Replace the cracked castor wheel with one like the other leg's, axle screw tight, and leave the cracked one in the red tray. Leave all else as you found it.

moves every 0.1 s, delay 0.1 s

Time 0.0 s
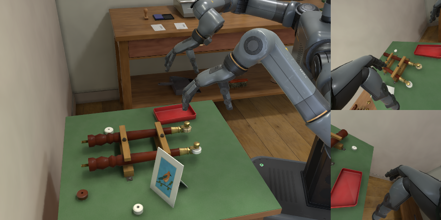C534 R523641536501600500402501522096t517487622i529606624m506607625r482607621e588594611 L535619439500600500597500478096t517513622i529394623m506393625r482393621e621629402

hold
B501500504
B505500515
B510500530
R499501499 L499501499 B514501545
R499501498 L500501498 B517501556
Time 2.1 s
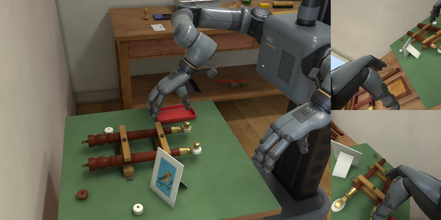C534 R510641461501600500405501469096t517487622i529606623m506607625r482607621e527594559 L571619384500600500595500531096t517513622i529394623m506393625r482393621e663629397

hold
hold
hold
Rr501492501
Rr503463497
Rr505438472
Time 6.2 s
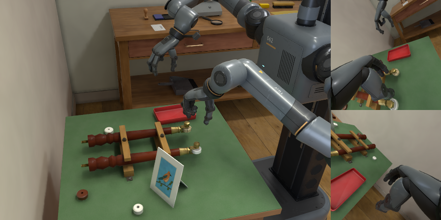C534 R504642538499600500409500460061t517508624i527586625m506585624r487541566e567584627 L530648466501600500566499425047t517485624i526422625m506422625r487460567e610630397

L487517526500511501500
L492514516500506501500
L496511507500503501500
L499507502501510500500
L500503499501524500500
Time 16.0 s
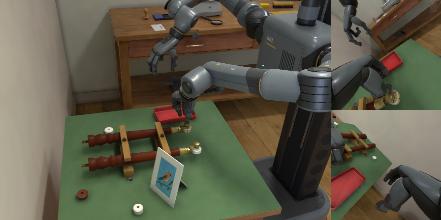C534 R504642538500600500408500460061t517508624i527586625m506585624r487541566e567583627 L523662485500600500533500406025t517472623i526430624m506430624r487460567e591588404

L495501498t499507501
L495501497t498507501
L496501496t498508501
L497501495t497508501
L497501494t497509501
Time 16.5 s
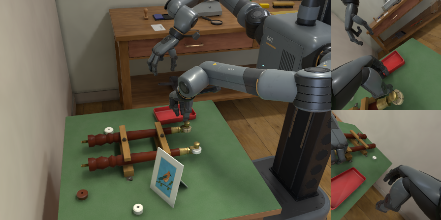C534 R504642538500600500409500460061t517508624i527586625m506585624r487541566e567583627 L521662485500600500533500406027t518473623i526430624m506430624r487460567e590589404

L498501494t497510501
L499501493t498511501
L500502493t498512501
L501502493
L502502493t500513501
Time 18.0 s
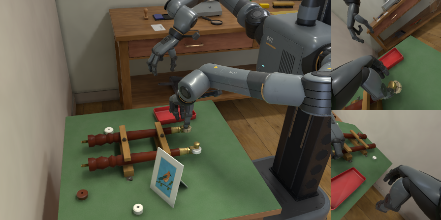C534 R504642538500600500409500459061t517508624i527586625m506585624r487541566e567583627 L521662479500600500533500405037t516483624i526430624m506430624r487460567e594590401

L506500502t503493500
L505500502t503492500
L504500502t503491499
Lt503490499
Lt503490499
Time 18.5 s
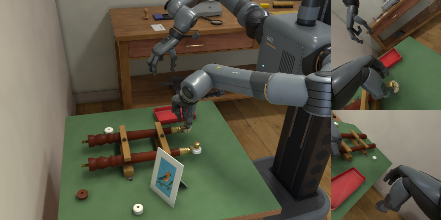C534 R504642538500600500409500460061t517508624i527586625m506585624r487541566e567583627 L523662478500600500533500405035t517481624i526430624m506430624r487460567e595589401

Lt503489498
Lt503489498
L502500504t503488498
L504500505t503488498
L504500506t503487498
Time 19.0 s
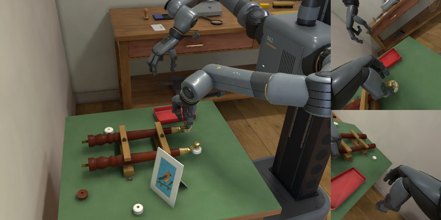C534 R504642538500600500409500460061t517508624i527586625m506585624r487541566e567583627 L523662478500600500533500405034t517480624i526430624m506430624r487460567e595589401

L504500506
L503500507t502486498e499495502
L502500507e498496502
L500499507t499486497
L499499506
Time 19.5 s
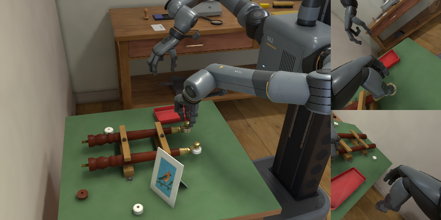C534 R504642538499600500409500460061t517508624i527586625m506585624r487541566e567583627 L525662480500600500533500406029t521476624i526430624m506430624r487460567e595588401

L498499505t497490497
R500500499 L498499503t495495499
L498499503t495499500
L498500503t495503501
L498500503t495506501
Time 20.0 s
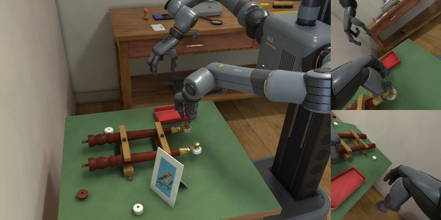C534 R504642538500600500408500460061t517508624i527586625m506585624r487541566e567583627 L525662483500600500533500405019t518466622i526430624m506430624r487460567e593588402

L498500503t496508501
L497500503t496509501
L496500502t497508501
L495500501t497508501
L495500500t497508501
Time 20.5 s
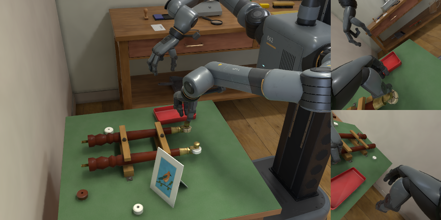C534 R504642538500600500408500460061t517508624i527586625m506585624r487541566e567583627 L524661485500600500533500405026t517472623i526430624m506430624r487460567e592588403

L495500500t496508501
L494501499t495508501
L494501498t495508501
L494501497
L495501496
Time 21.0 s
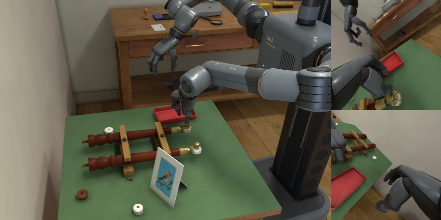C534 R504642538500600500409500460061t517508624i527586625m506585624r487541566e567583627 L522661486500600500533500406028t517474623i526430624m506430624r487460567e590589404

L496501495t495509500
L496501494
L497502494t497510500
L499502494t499510501
L500502494t500510501
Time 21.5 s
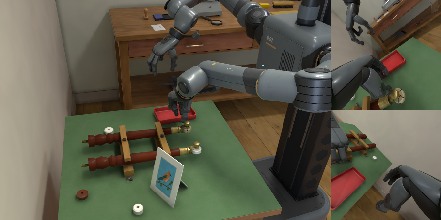C534 R504642538500600500409500460061t517508624i527586625m506585624r487541566e567583627 L520661484500600500533500406029t513475623i526430624m506430624r487460567e590589404

L501501494t502510501
L502501494
L502501495t504509501
L502501495t504508502
L503501495t505506502
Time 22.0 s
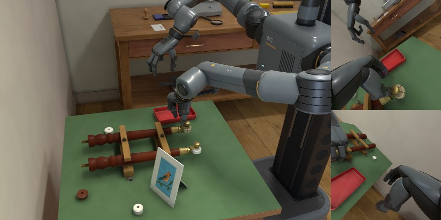C534 R504642538500600500409500460061t517508624i527586625m506585624r487541566e567583627 L519661482499600500532500405033t513479623i526430624m506430624r487460567e591590403

L504501496t505504501
L504501497t505501500
L505501498t505499500
R500500501 L505501498t505497500
L505501499t505496500
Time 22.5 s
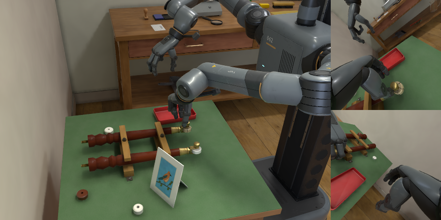C534 R504642538500600500409500460061t517508624i527586625m506585624r487541566e567583627 L520661480499600500533500405037t515483624i526430624m506430624r487460567e592590402

L506501499t505495500
L506501500t505495500
L506501501t505494499
L506501502t504493499
L507501502t504492499
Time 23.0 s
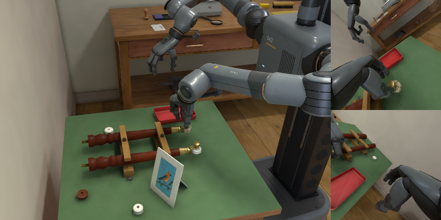C534 R504642538500600500409500460061t517508624i527586625m506585624r487541566e567583627 L521661479499600500533500405035t517482624i526430624m506430624r487460567e594590401

L506500503t504491499
L504500503t503490499
hold
Lt500489498
Lt499489498
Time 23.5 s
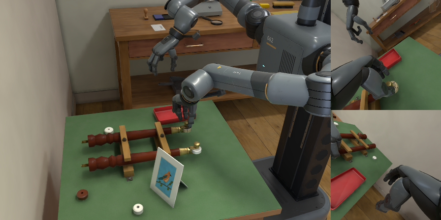C534 R504642538500600500409500460061t517508624i527586625m506585624r487541566e567583627 L523661479500600500533500405034t520480624i526430624m506430624r487460567e595589401

L500500501t497494499i500502500m500502500
L501500498t497498499i499508500m500508500
L502500495t497497499i500503500m500503500e505496498
L503500494500499500500t499492499r500500499
L503499495t500483497i500504498m500503498r500500497
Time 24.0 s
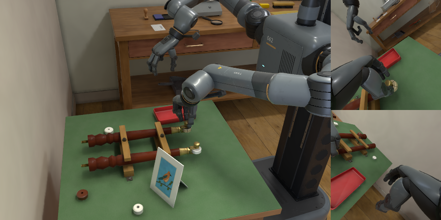C534 R504642538500600500409500460061t517508624i527586625m506585624r487541566e567584627 L524662477500600500533500406026t517477623i525435625m506434624r487460567e596588400

R500499499 L502499496t502478494i499509497m500508496
L501500499500498500500t502481495m500508497r500500497
L500500501500489500500t502484495i499507498m500506498r500500497
L499500501500478500500m500505499r500500497
L499500502500471500500t501484494i499508498m500505499r500500497
